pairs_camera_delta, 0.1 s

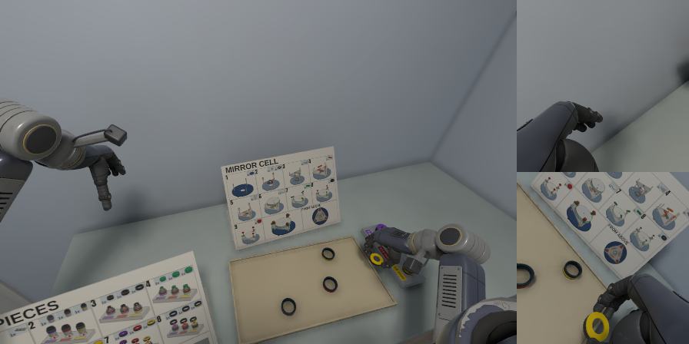R 355 256 674, -1 78 63, -51 -55 67, 30, tips 15 23 124, 25 68 126, 7 68 125, -10 43 56, -22 42 51. L -332 33 519, 0 78 63, 24 61 -76, 96, tips 15 12 123, 21 -106 124, 4 -106 125, -13 -107 122, -28 -104 102. Base. Camera 716, 0 -78 -63

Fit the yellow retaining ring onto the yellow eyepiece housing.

R: position x=+51 y=+1 z=+0 rotation rx=-0.1 ry=+3.4 rz=+2.1 grip=-15 thumb thumb_x=+2 thumb_y=+14 thumb_z=-3 index index_x=-1 index_y=-9 index_z=-2 middle middle_x=+0 middle_y=-6 middle_z=-2 ring ring_x=-1 ring_y=+0 ring_z=+1 little little_x=+1 little_y=-1 little_z=+1 | L: position x=+0 y=+0 z=+0 rotation rx=+0.1 ry=+0.0 rz=+0.0 | base forward=+0 left=+0 turn_left=+0.0
